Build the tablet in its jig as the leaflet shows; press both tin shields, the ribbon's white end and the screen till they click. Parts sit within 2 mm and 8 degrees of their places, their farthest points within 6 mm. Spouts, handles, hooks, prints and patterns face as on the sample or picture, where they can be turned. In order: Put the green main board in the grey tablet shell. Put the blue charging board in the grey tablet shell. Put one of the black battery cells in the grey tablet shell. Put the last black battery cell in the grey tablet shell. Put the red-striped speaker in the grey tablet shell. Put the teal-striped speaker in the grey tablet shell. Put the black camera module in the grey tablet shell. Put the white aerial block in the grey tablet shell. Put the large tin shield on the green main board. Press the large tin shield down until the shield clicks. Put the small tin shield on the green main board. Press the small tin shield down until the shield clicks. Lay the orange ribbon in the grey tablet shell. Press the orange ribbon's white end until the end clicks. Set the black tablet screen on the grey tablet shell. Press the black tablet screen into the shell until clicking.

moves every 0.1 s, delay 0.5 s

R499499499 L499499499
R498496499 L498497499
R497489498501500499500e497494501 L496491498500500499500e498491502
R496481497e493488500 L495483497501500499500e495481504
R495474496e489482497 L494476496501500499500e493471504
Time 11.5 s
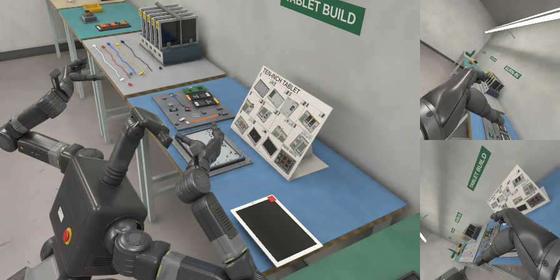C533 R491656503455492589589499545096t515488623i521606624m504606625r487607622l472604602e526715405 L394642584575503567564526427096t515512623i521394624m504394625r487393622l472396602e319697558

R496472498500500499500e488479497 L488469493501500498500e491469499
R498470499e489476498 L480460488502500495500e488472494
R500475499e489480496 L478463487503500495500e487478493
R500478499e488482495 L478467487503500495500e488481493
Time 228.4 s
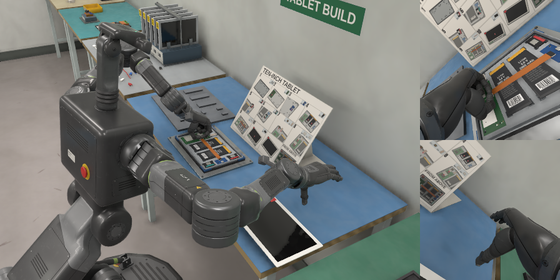C533 R582693482537591520572458555096t515488623i521606624m504606625r487607622l472604602e503641397 L492716584501600500411501455000t517461605i520450605m507457571r490460563l479461557e417642626

Lm500500497r500499497l500499498
hold
L500498501500500501500t501495500i500503501r500500499l500500499
L499493501500500502500t501498501i500499502m500500502r500500503l501501502
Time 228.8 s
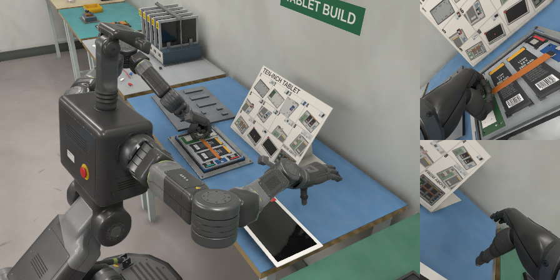C533 R582693482537591520572458555096t515488623i521606624m504606625r487607622l472604602e503641397 L492717584502600500411502455000t517462604i520450604m507456568r490460560l479460554e417642627

L501492496t500502501i499494502m500500504r500501504l500501504
L505494487t500503501i499492501m499500509r500501508l500501507
L511497476t500503501i499494501l500501505
L517499466e538497482
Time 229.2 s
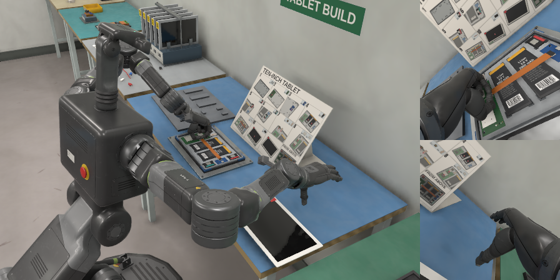C533 R582694482537591520572458555096t515488623i521606624m504606625r487607622l472604602e503641397 L492717584501600500411501455000t517461604i520450605m507456565r490459557l478459552e417642627

L521499460l501500501e545497475
L522499457m500500501e544498474
L521500457e542502472
L521499458e540502469
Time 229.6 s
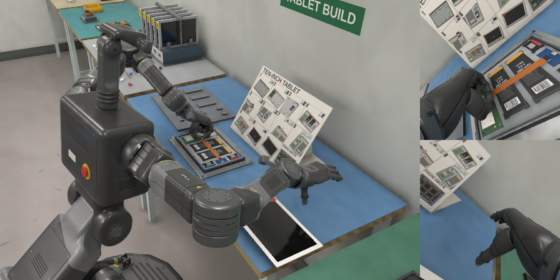C533 R582693482537591520572458555096t515488623i521606624m504606625r487607622l472604602e503641396 L494715579500600500411500455000t517463606i519443608m506457572r490460565l478461558e422641624

L518499462e533502472
L515499469e526503476
L509500481e516502484
L504503492
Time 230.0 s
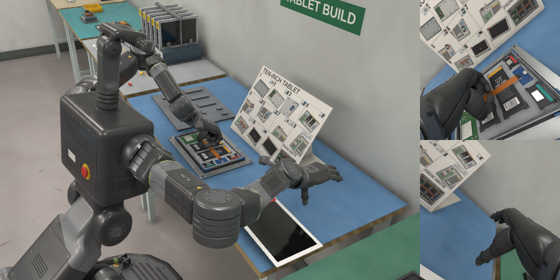C533 R582694482537591520572458555096t515488623i521606624m504606625r487607622l472604602e503641397 L503715562500600500411500455000t517464606i518442608m506457574r490460566l479461559e439640614

L500504499
L498504500
L499502500
hold
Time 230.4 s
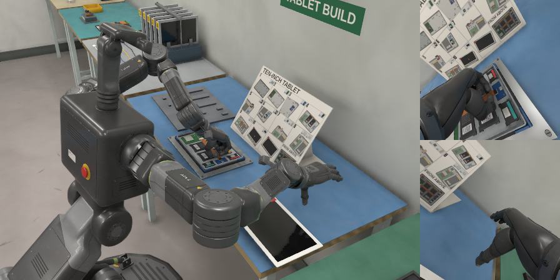C533 R582694482537591520572458555096t515488623i521606624m504606625r487607622l472604602e503641397 L510715550500600501411500455000t517464606i518442608m506457574r490460566l479461559e450641604

hold
hold
L499499501t500506501i499495500
L499496501t500507502i499494500
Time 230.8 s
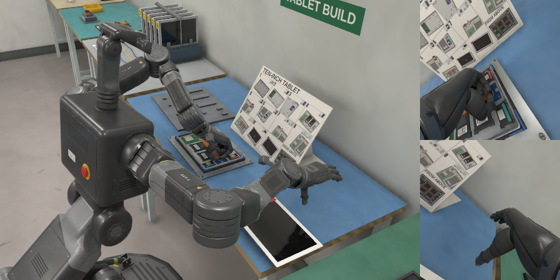C533 R582694482537591520572458555096t515488623i521606624m504606625r487607622l472604602e503641396 L510716549500600500411500455000t517464606i518442608m506457574r490460566l479461559e450642604

L499490500t500506501
L499483500t500501500i500499500
L498478500t500499499
L498477500
L498484500i500501500
